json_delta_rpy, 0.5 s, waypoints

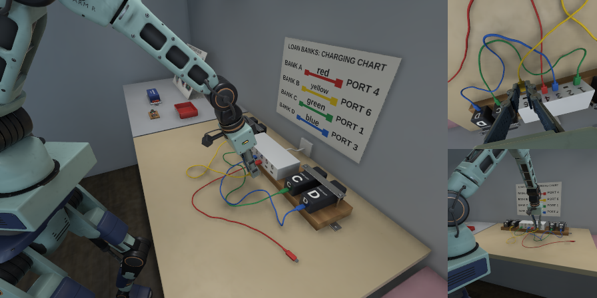R 612 147 931, 31 17 -94, -45 89 1, 16. Base. Camera 573 -384 1368, -7 82 -56, 100 7 -3

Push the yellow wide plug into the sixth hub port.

{"arm": {"position": {"x": 12.5, "y": -3.0, "z": -11.9}, "rotation": {"roll": 0.0, "pitch": -0.5, "yaw": 1.5}, "grip": 0.00}}
